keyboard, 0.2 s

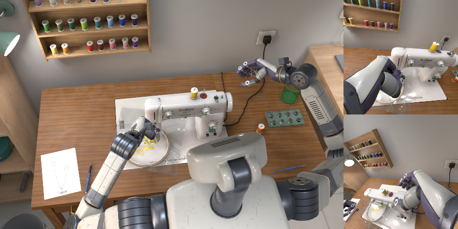R 274 1012 885, -80 60 -11, -14 -1 99, 39, tips 15 21 124, 21 74 125, 4 75 125, -12 75 122, -28 78 109. L -40 1174 757, 65 72 24, 34 0 -94, 0, tips 22 -44 80, 17 -47 124, 6 -43 74, -10 -40 67, -22 -38 60. Camera 1402, 1 82 58, 100 -1 0

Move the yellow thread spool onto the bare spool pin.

R> a33 f15 w5 i1 q5 l5 z3 L> a1 r10 s2 e2
